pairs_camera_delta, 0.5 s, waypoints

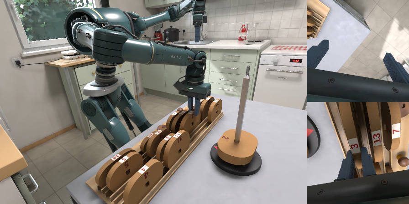R 162 39 682, 7 91 42, -77 -21 60, 15. L 245 -350 941, 8 91 41, 28 -42 86, 110. Base. Camera 433, -8 -91 -41

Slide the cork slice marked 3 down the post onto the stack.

R: position x=-3 y=-122 z=-70 rotation rx=-12.1 ry=+7.0 rz=-13.2 grip=-15 | base forward=+0 left=+0 turn_left=+0.0
